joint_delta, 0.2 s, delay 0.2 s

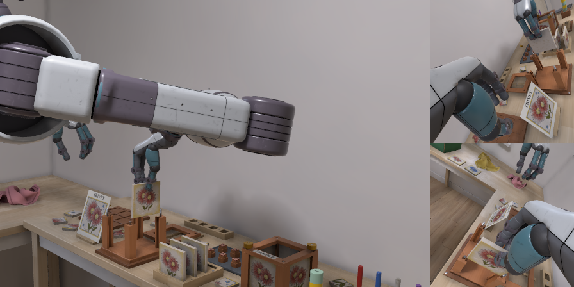R joints 86 29 -91 110 93 -52 -20, 495 128 232, -6 0 -100, -10 99 1, 3, tips 22 47 153, 34 70 155, 11 70 154. L joints 133 111 -129 121 104 -51 -40, 434 474 271, 13 -12 -98, -71 68 -17, 36, tips 22 -30 153, 34 -86 155, 9 -86 154. Torso joints 561. Base. Camera -369 -1225 652, 63 76 -18, 77 -64 2

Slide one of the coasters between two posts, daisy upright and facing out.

R485497500485507503483497t504534485i497482492m497483491 L500500500500500500500501t500500500i500501500m500500500 B500500500
